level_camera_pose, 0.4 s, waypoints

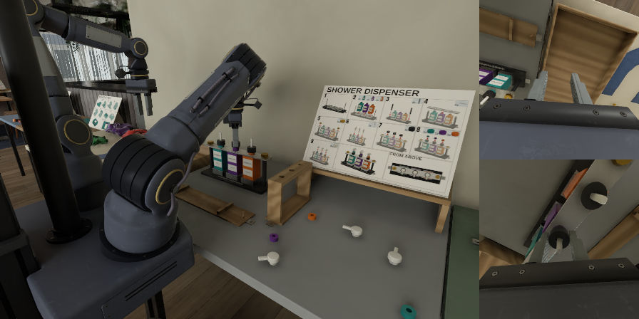R -20 284 969, 0 100 0, 2 0 -100, 33. L -363 164 987, 1 100 0, -88 0 48, 38. Base. Camera 444, -1 35 94, 100 2 0
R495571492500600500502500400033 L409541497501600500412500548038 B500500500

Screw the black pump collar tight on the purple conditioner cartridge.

R495571492500600500436500423022
